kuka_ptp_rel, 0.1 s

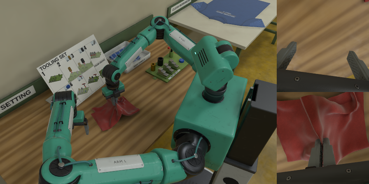R joints 106 25 -110 105 101 -74 106, 540 -62 81, 0 0 -100, -50 -86 0, 3. L joints 117 44 -116 105 107 -79 -6, 572 232 152, 0 0 -100, -87 -48 0, 100. Torso joints 558. Base. Camera 27 687 1023, 32 -65 -69, -90 -44 -1

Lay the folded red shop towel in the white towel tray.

R: PTP_REL {A1 0.34, A2 0.24, A3 0.27, A4 0.09, A5 0.36, A6 -0.39, A7 -0.17}
R: GRIP(4.7)
